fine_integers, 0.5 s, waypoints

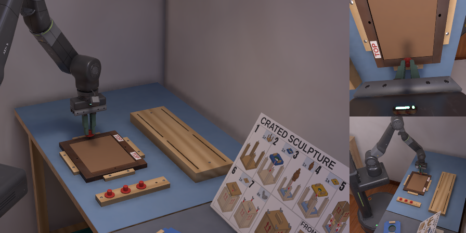R 487 -159 47, 0 0 -100, -76 66 0, 12. Base. Camera -983 -976 905, 85 30 -43, 34 -94 3
48732,-15874,4710,13025,-28541,-24,1197,0,0,0

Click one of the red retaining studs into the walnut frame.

48800,-15872,3633,13032,-28588,-106,10,94,-16,-1
